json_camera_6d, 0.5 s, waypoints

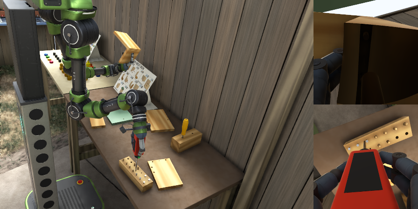R -84 202 1130, -10 87 49, -34 -49 80, 35, tips 0 -27 144, 12 25 145, -12 25 146. L -181 -361 1777, 55 -67 -49, 59 73 -33, 11, tips 0 12 144, 12 -16 146, -12 -16 146. Base. Camera 1781, 11 -87 -48
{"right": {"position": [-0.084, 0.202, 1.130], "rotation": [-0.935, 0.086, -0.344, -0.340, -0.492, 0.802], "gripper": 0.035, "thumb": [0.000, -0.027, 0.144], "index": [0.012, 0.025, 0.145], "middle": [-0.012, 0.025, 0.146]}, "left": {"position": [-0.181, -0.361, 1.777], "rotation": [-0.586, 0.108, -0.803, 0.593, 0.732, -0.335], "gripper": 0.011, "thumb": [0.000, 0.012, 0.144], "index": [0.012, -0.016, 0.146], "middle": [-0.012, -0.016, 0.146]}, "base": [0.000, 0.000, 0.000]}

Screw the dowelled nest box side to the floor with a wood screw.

{"right": {"position": [-0.084, 0.211, 1.141], "rotation": [-0.935, 0.086, -0.344, -0.340, -0.493, 0.801], "gripper": 0.020, "thumb": [0.000, 0.015, 0.121], "index": [0.012, -0.007, 0.132], "middle": [-0.012, -0.008, 0.132]}, "left": {"position": [-0.182, -0.362, 1.778], "rotation": [-0.581, 0.096, -0.808, 0.586, 0.738, -0.334], "gripper": 0.000, "thumb": [0.000, -0.024, 0.117], "index": [0.012, 0.017, 0.128], "middle": [-0.012, 0.017, 0.128]}, "base": [0.000, 0.000, 0.000]}
